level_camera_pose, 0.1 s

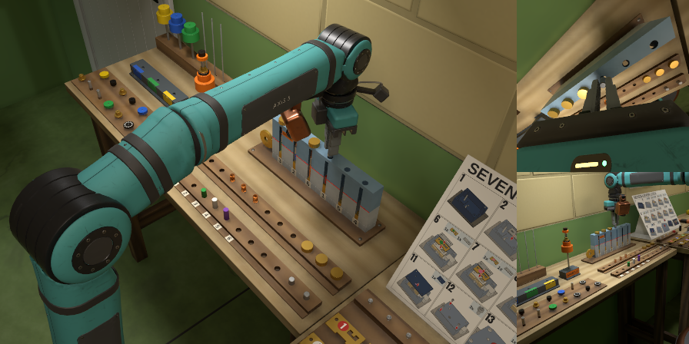R 142 734 828, 0 100 0, 26 0 -97, 11. Camera 885, -1 70 72, 100 1 0
R535684457500600500526500403011

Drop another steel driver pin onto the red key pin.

R535685457500600500526500403007
